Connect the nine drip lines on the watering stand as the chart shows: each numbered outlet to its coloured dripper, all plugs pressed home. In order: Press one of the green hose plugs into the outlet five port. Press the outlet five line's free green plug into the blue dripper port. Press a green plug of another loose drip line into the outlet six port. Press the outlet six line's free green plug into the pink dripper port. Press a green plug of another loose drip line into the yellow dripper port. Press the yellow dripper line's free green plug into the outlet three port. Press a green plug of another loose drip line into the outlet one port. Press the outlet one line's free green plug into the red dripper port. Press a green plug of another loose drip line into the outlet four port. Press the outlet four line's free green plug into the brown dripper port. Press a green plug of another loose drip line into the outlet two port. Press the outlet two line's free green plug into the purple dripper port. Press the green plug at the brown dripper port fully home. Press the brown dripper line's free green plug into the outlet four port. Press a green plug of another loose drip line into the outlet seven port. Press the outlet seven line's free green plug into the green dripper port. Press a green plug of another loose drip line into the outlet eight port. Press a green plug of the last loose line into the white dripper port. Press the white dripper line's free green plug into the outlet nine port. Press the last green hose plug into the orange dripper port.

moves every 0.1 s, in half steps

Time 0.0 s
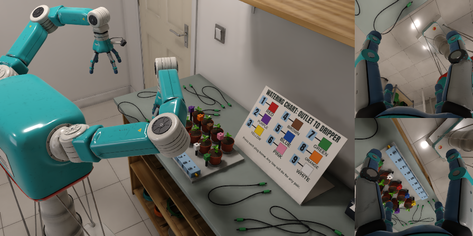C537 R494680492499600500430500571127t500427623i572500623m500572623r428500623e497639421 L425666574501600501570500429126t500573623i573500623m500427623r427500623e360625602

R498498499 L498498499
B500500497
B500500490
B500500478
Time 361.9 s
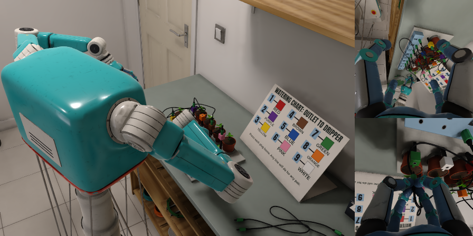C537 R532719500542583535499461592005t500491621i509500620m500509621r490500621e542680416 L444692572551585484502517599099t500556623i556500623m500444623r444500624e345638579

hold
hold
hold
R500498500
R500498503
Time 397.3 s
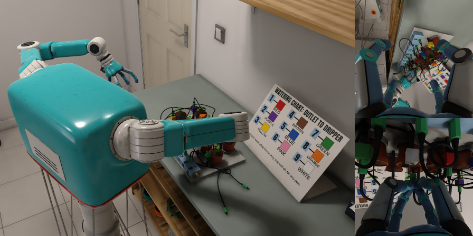C537 R523721518562558553485443581001t500495619i505500619m500509621r490500621e548661457 L444692572551585484502517599099t500556623i556500623m500444623r444500624e345654579

hold
hold
hold
R499502494
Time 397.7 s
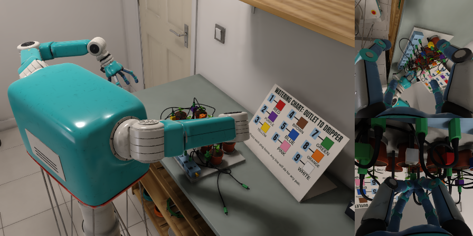C537 R523721518562558553485443581001t500495619i505500619m500509621r490500621e548661457 L444692572551585484502517599099t500556623i556500623m500444623r444500624e345654579

R498508490
R498512493
R498512496
R498510499
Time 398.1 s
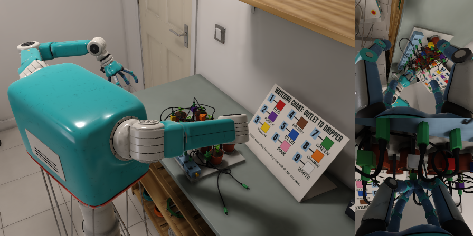C537 R522724517562558553485443581001t500495619i505500619m500509621r490500621e548663457 L444692572551585484502517599099t500556623i556500623m500444623r444500624e345654579

R498510499
hold
hold
R501504498499500502500
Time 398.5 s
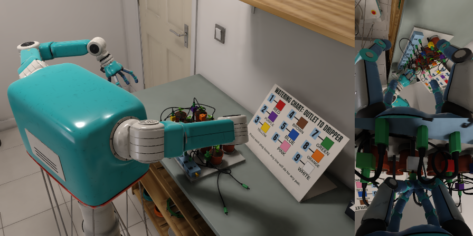C537 R522724517562558553485443580001t500495619i505500619m500509621r490500621e548663457 L444692572551585484502517599099t500556623i556500623m500444623r444500624e345654579

hold
hold
R500508497
R500514497
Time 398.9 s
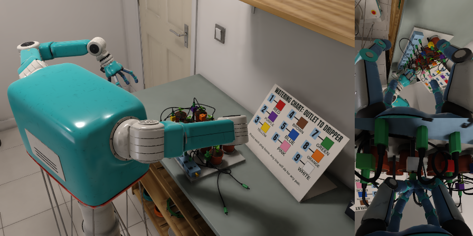C537 R522725517562558553485442580001t500495619i505500619m500509621r490500621e548664457 L444692572551585484502517599099t500556623i556500623m500444623r444500624e345654579

R500520497
R500524497
R500528497
R500526497t500513491
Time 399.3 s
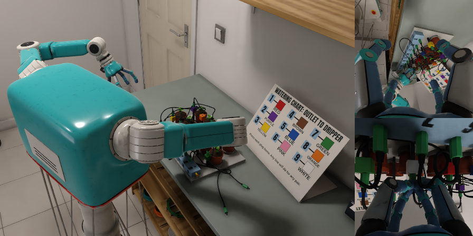C537 R522726517563556553485442580001t500494619i504500618m500509621r490500621e547665457 L444692572551585485502517599099t500556623i556500623m500444623r444500624e345654579

R498526496
R498526496
hold
hold
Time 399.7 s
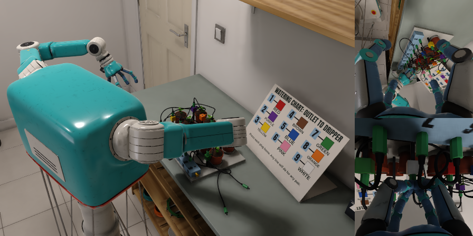C537 R522726517563556554485441579001t500494619i504500618m500509621r489500622e547666457 L444692572551585485502517599099t500556623i556500623m500444623r444500624e345654579

R500514497r527500480
R500504497e503488503
R501498498t500513491e503488503
R501494498
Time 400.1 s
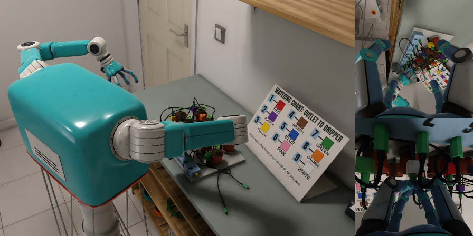C537 R522726517562558553485443581001t500494619i505500618m500509621r490500621e547664457 L444692572551585484502517599099t500556623i556500623m500444623r444500624e345654579

hold
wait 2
R498498499t500512492i480500485r526500481
Rt500506497i488500493m500484489r517500489
Rt500496502i503500501m500498498r503500498
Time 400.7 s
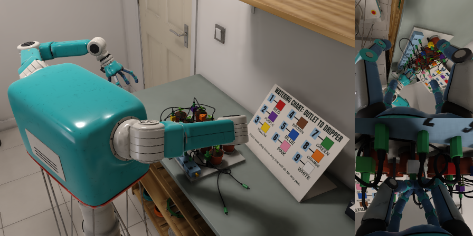C537 R522726517562558553485443581002t500494619i505500619m500509621r490500621e548664457 L444692572551585484502517599099t500556623i556500623m500444623r444500624e345654579

Rt500490504i511500505m500507502r494500502
Ri512500505m500508502r493500502
Ri512500504m500508502r493500502
Ri509500502m500505501
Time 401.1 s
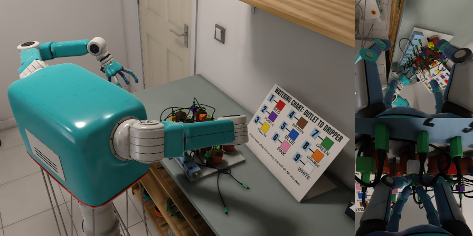C537 R522726517562558553485443581017t500485623i515500623m500515623r484500623e548664457 L444692572551585484502517599099t500556623i556500623m500444623r444500624e345654579

Rm500501500r499500500
R497494497
R492480494
R488468490i501500500
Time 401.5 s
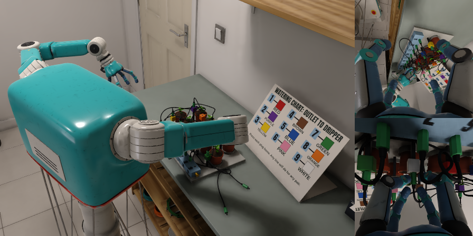C537 R522724516562558552485443581020t500484623i520500624m500517623r483500623e548663457 L444692572551585484502517599099t500556623i556500623m500444623r444500624e345654579

R488466490i499500500
R489472491i497500499
R494484495i496500499
hold
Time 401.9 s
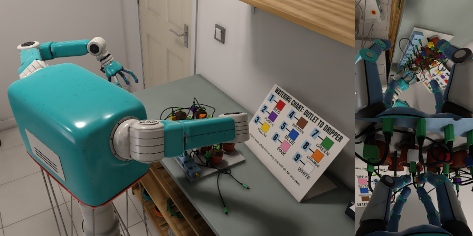C537 R520719515562558553485443581020t500484623i519500624m500517623r483500623e548661457 L444692572551585484502517599099t500556623i556500623m500444623r444500624e345654579

hold
hold
R498492499i499500500e502522481 L498490499
R498476499e501546454 L498476499e501488498
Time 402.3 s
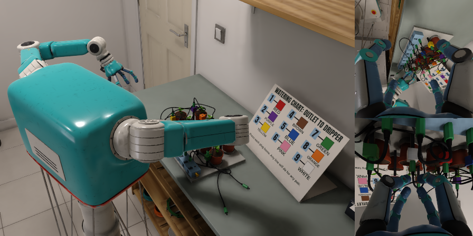C537 R520718515562559552485443581020t500484623i517500623m500517623r483500623e548663456 L444691572551585484502517599099t500556623i556500623m500444623r444500624e345654579

R501460498e496552439 L500458497e501476498
R503450497e487546440 L500450497e501468498
R501446498e478544442 L498446499e503464500
R498450499e470540449 L498452499e501464498
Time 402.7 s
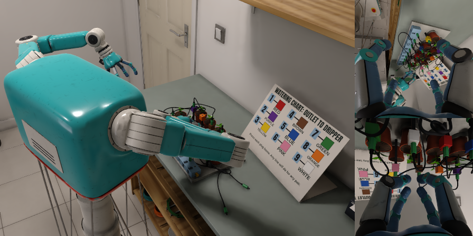C537 R520708515562559552486443581020t500484623i516500623m500517623r483500623e546673444 L444680572551585485502517599099t500556623i556500623m500444623r444500624e346648579

R498462499e460538451 L498462499e501468498
R500480497e456546453 L498480499e500482497
Re467538468 Le501496498
L500498500
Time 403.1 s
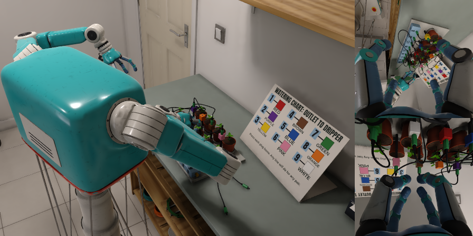C537 R520704514561559552486443581020t500484623i516500623m500517623r483500623e538681435 L444677572551585484502517599099t500556623i556500623m500444623r444500624e346643578

R500496500501500498500
hold
Rt500498500i501500500m500501500r499500500
R499478492t500490500i510500500m500509500r491500500 L498508499
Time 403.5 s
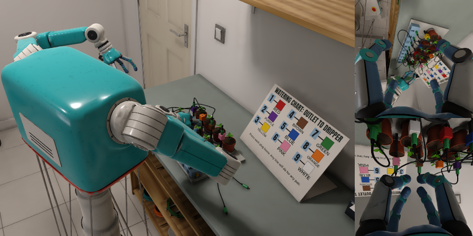C537 R520704514562559552486443581021t500483623i517500623m500517623r483500623e537682435 L444677572551585485502517599099t500556623i556500623m500444623r444500624e346643579

R502456481501498498500t500490500m500510500r490500500 L498526499
R506444458488492498500t500492500i509500500 L498544499
R509446435471482497500 L497556497
R515458429454468496500 L500550497
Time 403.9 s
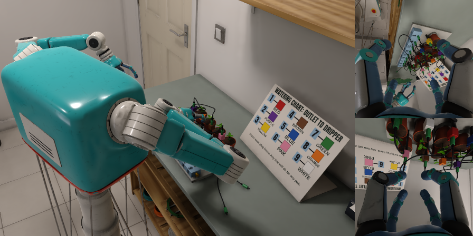C537 R522694504558565550476455586039t500474623i526500623m500526623r474500623e543677432 L444687572551585484502517599099t500556623i556500623m500444623r444500624e345648577

R519474433441456496500 L500540497
R527494442436448499500 L500522500
R535510451439442502500
R547530456444440505500 L498498499
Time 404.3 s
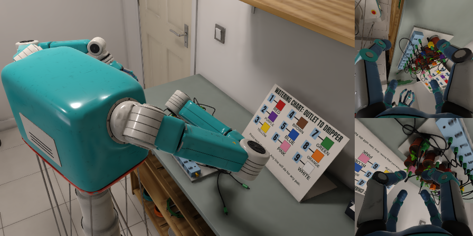C537 R528694492541584536441494581040t500473623i527500623m500527623r473500623e554663422 L444692572551585484502517599099t500556623i556500623m500444623r444500624e345651576

R561548457447438508500
R576564462451438509500
R583574465459442512500
R586582468466446513500
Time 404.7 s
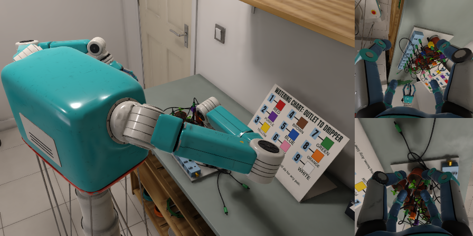C537 R544710484521596518412510547040t500473623i527500623m500527623r473500623e558650407 L444692572551585484502517599099t500556623i556500623m500444623r444500624e345651576

R588586469471448513500
R585588469476452514500
R583590472477454515500
R572586476483456514500
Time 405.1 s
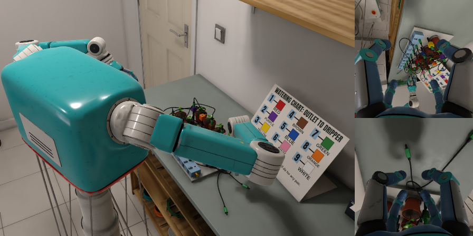C537 R562730477505600505401504513040t500473623i527500623m500527623r473500623e558650405 L444692572551585484502517599099t500556623i556500623m500444623r444500624e345651576

R561580480487462513500
R545568483491476508500
R527552489
R512532495
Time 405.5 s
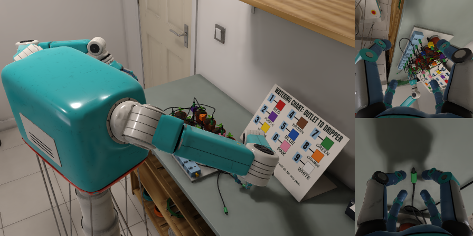C537 R570743474499600500400499498040t500473623i527500623m500527623r473500623e557656410 L444692572551585484502517599099t500556623i556500623m500444623r444500624e345651576

hold
hold
hold
Rt500502500i498500500m500498500r502500500
R501500498500498500500t500506500i495500500m500495500r505500500
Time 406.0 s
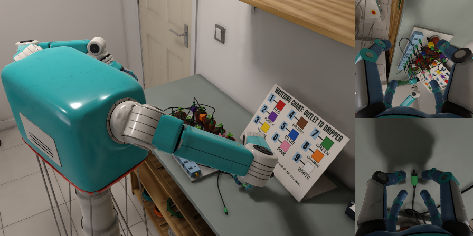C537 R570744474499600500400499498040t500474623i527500623m500526623r473500623e556657411 L444692572551585484502517599099t500556623i556500623m500444623r444500624e345651576

R501506498i495500500r505500500
R498510499500498497500i495500500m500495500r505500500
R498510499500496497500t500506498i492500497m500492497r508500497
R498508499t500501500i498500500m500498500r502500500
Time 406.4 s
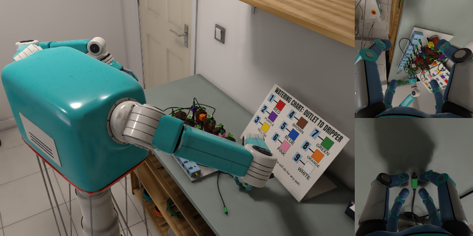C537 R570746474500600500400500496027t500480623i521500623m500520623r479500623e556658411 L444692572551585484502517599099t500556623i556500623m500444623r444500624e345651576

R498508499
R500508500
R500508500
R498510499
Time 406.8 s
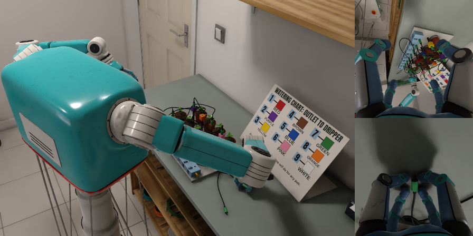C537 R570749474500600500400500496027t500480623i520500623m500520623r480500623e555660412 L444692572551585484502517599099t500556623i556500623m500444623r444500624e345651576

R498510499
R498496499
hold
hold
